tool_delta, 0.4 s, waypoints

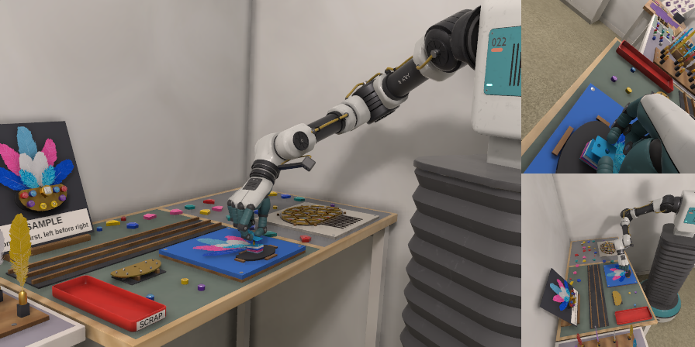R -4 346 1094, 1 99 -10, -53 -8 -84, 8, tips 17 31 107, 18 62 109, 7 45 63, -10 43 56, -22 42 50. Base. Camera 391, 1 18 98, 100 -4 0

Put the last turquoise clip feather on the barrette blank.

R500500507500500500492t499505497i502492496m500500500r500500500l501499501 B500500500
